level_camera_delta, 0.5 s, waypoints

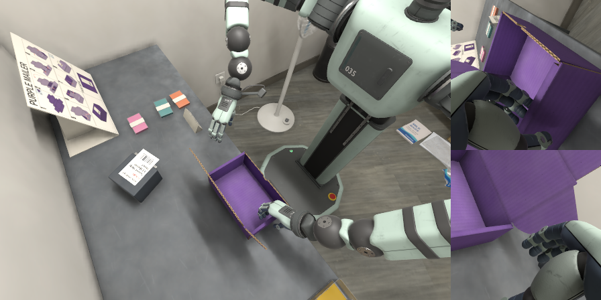R -1 587 416, -6 99 -10, -48 -12 -87, 69, tips 12 -2 104, 18 80 105, 3 80 105, -10 80 102. L 139 663 146, -26 96 -14, 56 3 -83, 29, tips 13 -19 104, 18 -61 105, 3 -61 105, -11 -61 102. Base. Camera 1510, 0 86 50, 100 0 0

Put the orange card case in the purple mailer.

R485499519500507500501t500501500i500500500m500500500r500500500 L517452498518478488542t500523500i500479500m500478500r500479500 B500500500
